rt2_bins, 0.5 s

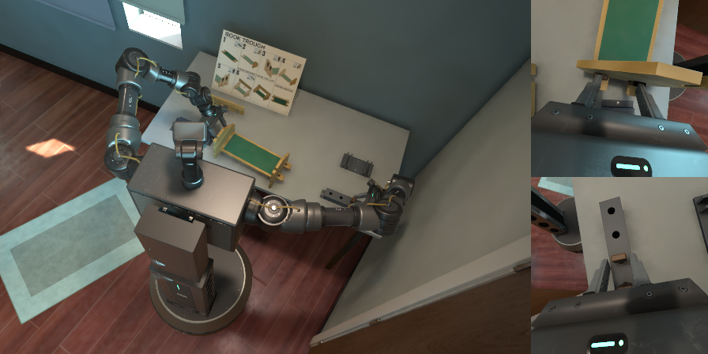R 404 -580 56, 4 58 -81, 100 -6 0, 36. L 503 87 80, -9 -48 -87, -98 19 0, 61. Base. Camera -431 -277 1569, 47 6 -88, 32 -94 10

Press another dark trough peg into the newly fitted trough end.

0 128 128 128 128 128 128 255 128 128 135 128 127 128 115 128 128 128
